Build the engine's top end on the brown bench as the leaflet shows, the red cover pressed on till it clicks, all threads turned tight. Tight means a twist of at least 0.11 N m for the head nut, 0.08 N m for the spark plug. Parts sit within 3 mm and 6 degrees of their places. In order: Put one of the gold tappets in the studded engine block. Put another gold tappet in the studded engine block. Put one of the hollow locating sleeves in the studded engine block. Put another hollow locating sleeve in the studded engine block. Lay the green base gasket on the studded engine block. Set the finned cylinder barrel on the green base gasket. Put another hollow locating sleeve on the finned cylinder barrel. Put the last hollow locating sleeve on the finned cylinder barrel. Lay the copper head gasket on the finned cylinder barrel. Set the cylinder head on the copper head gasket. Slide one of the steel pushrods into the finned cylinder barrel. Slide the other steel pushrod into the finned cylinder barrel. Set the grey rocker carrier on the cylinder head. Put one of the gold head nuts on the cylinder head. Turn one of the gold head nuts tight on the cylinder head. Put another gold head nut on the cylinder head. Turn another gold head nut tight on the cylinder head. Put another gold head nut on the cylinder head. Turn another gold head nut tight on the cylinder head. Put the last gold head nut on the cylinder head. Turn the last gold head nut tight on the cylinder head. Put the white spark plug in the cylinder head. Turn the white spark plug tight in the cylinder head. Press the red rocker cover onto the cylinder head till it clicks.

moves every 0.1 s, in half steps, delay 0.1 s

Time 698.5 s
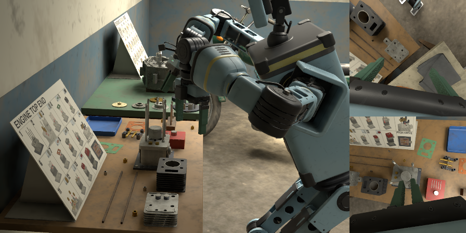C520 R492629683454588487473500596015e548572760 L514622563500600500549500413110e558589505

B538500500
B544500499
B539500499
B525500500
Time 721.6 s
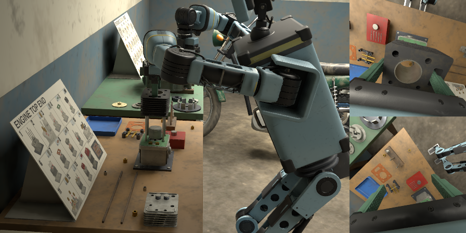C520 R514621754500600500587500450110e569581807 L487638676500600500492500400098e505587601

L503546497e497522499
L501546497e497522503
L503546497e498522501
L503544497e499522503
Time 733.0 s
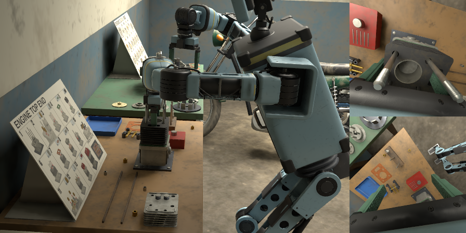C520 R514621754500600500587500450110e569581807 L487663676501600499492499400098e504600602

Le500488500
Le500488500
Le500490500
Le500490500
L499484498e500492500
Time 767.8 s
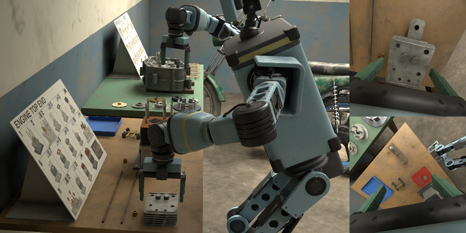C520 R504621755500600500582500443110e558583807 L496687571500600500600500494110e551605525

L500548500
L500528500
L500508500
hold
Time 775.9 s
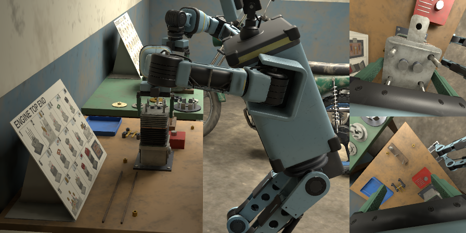C520 R504629756500600500582500443093e559586808 L487647673500600500600500493110e496585596

R496600518500500500460 L507416440500488500500
R496604517501500502460 L508442407500484500500
R496600517501498502460 L509466386499480498500
R497584514 L510478377499478498500
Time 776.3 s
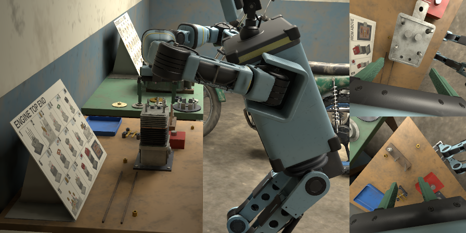C520 R503651760500600501583500444035e561594810 L489633654500600501600500505110e501579578

R498562511e505512502 L510480379500478500500e554494386
R498534507e503502501 L512480378498478501500
R499510503 L511478376497476499500
L510478377499476498500
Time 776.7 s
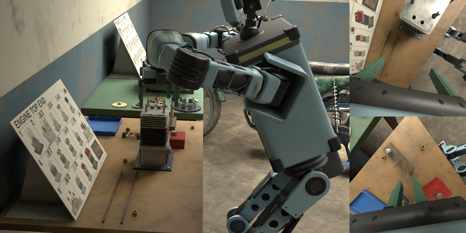C520 R502660762500600501583501444024e562596810 L491628627499600500598501522110e515578554

L510480379499478498500
L512480378499478498500
L511480381500478500500
L508482397498482501500e572520447
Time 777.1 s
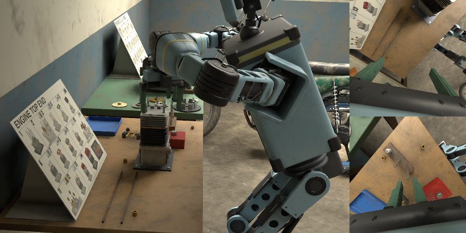C520 R502660762500600501583500444024e562596810 L494624601499600501592500539110e533584536

L507488421497486499500e552512468
L503494456e528508483
Le509502495
hold
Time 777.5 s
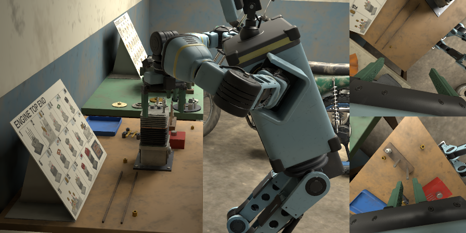C520 R502660762500600501583501444024e562596810 L495622590500600500590500544110e541586531

L498500501500498500500
hold
R500502500
R500520500498500501500
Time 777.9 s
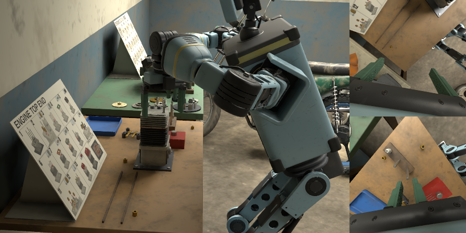C520 R502660762500600501583501444024e562597810 L495622590500600500589500545110e541586531

R500536500
R498540501
R497534499
R499520498
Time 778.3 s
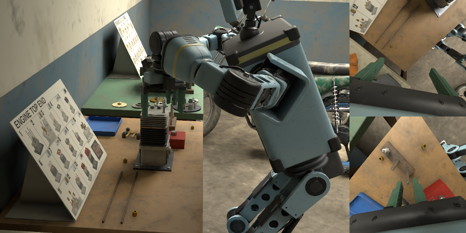C520 R502668762500600500583500444024e561599810 L495622590500600500589500545110e541586531

hold
hold
R500500500500500500476
hold
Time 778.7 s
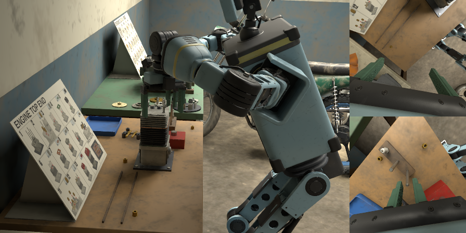C520 R502669762500600500583500444022e561599810 L495622590500600500589500545110e541586531

hold
hold
hold
hold
R500460500
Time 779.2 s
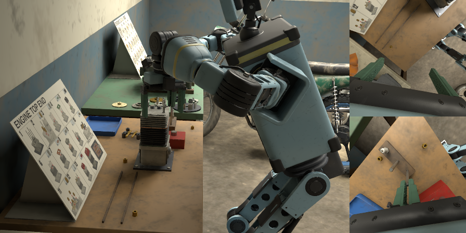C520 R502669762500600500583500444007e561599810 L495622590500600500589500545110e541586531

R500420500e510476503
R501408502500498500500e507470502
R500414500499496498500
R499432492499494498500
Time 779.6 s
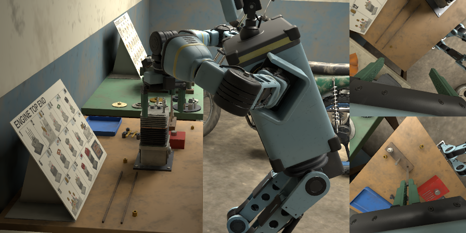C520 R502651762500600499583500445007e563594810 L495622590500600500589500545110e541586531

R495448481500492500500
R489446453500490500500
R482438423500488500500
R480438407502486499500e423448458
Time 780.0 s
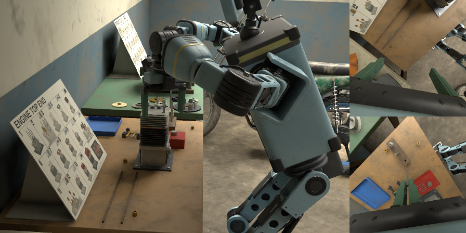C520 R500638751500600499587500451007e554588807 L495622590500600500589500545110e541586531

R480440401500484500500e422448450
R479444399498484501500e426450444
R479446399498486501500
R479446397500486500500
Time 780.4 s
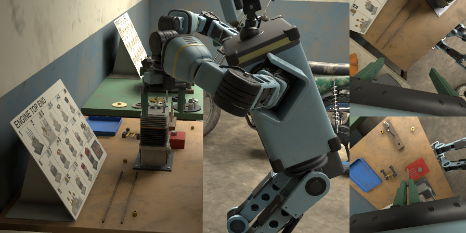C520 R495625729500600499592500462007e537576794 L495622590500600500589500545110e541586531

R479446397500486500500
R478448395498486501500e441456417
R478450395498486501500e448458413
R477456393500484500500e452462405
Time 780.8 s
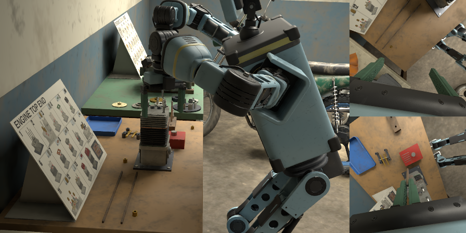C520 R491613705500600499596500472007e524567775 L495622590500600500589500545110e541586531

R476466391500484500500e455472402
R478478389498486501500e460480400
R477492387498486501500e464492398
R475506388499484503500e466500393
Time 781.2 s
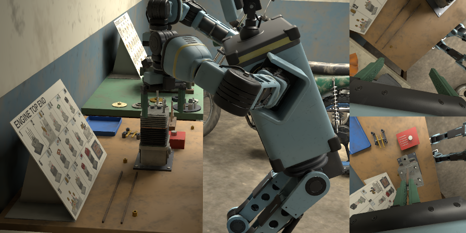C520 R486608680501600499599499484007e515562752 L495622590500600500589500545110e541586531

R476518391499486503500e472508397
R482534417500490500500e479518422
R488542451500494500500
R494528479 L501498502
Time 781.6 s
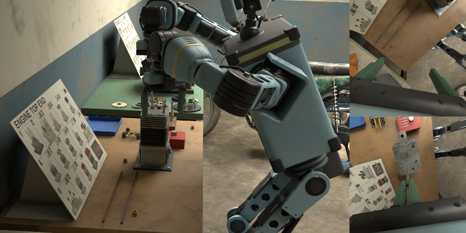C520 R482614662501600499600499492007e510566734 L495622590500600500589500545110e541586531

hold
hold
hold
R498504501
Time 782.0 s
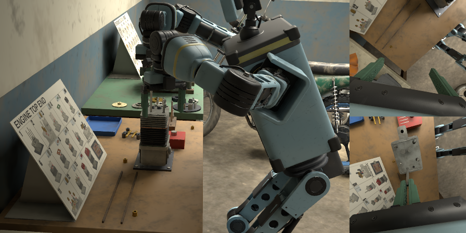C520 R482615661500600499600500492007e509566734 L495622590500600500589500545110e541586531

R498510501500498500500
R498512501
R500510500
R500510500
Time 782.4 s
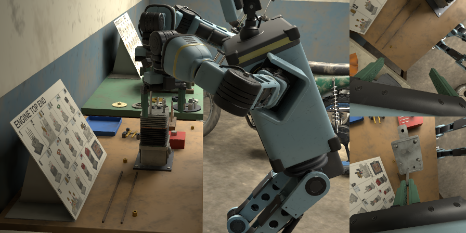C520 R482617661500600499600500493007e509567734 L495622590500600500589500545110e541586531

R500510500
R500506500
hold
hold
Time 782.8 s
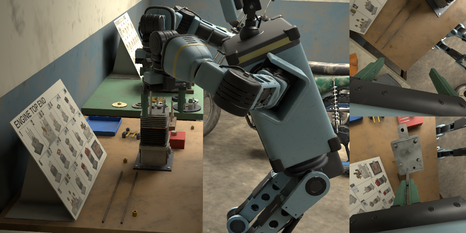C520 R482619661500600499600500493007e509568734 L495622590500600500589500545110e541586531

R500530500
R500562500e492522507
R500576500
R500574500
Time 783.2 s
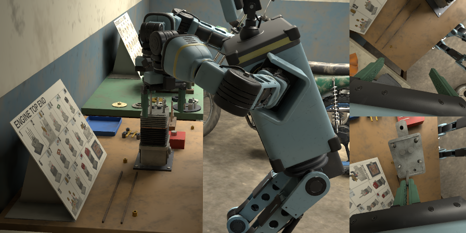C520 R482630661500600499600500493007e507572735 L495622590500600500589500545110e541586531

R500572500
R500564500
R500548500
R500530500e498508501
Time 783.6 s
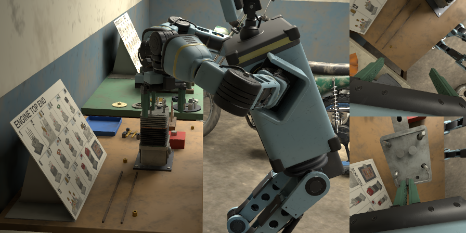C520 R482644661500600499600500493007e505580735 L495622590500600500589500545110e541586531

hold
R499502498
hold
R500502500
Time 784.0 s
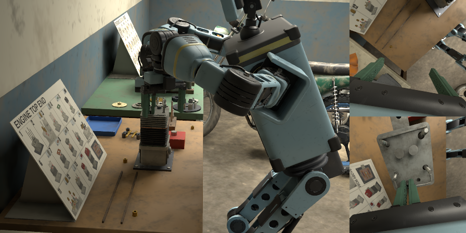C520 R482645661500600499600500493007e505580735 L495622590500600500589500545110e541585531

R500502500498500501516
hold
hold
hold
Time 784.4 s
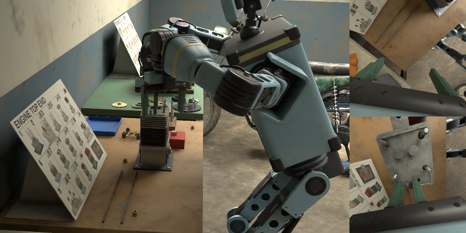C520 R482645661500600498600500493023e505580735 L495622590500600500589500545110e541586531

hold
hold
hold
R500468500
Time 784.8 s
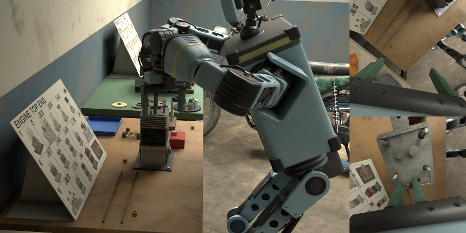C520 R482645661500600498600500493023e505580735 L495622590500600500589500545110e541586531

R501436504500502500500
R507432530500506500500
R512450560500512500500e517470558
R517476590500516500500e523478585
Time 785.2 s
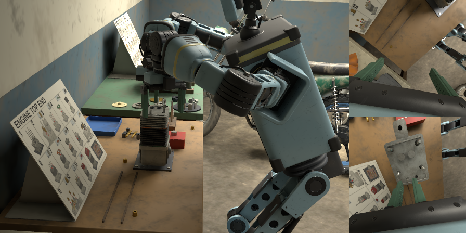C520 R483632668499600498599500488023e507573742 L495622590500600500589500545110e541586531

R521498607500520500500e529490600
R521506614501522497500e535500604
R521508614501522497500e543502604
R521510614502522499500
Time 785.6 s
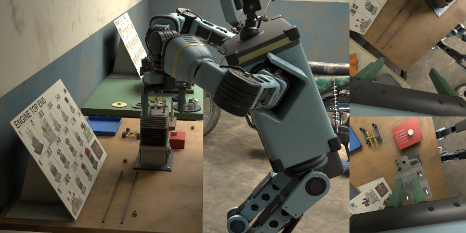C520 R487633692500600498596500472023e515572765 L495622590500600500589500545110e541586531

R523514613502522499500
R523520613500522500500
R523524613500522500500e566524586
R520530612501522497500e570526579
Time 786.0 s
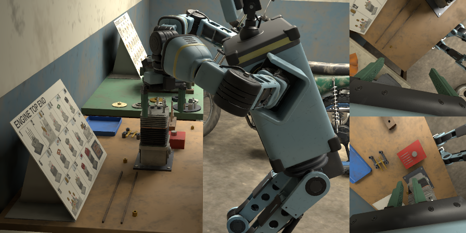C520 R492637718499600499590500456023e529577787 L495622590500600500589500545110e541586531

R521534607501522497500e574528573
R520540606502522499500
R520542604500522500500
R520548606500522500500
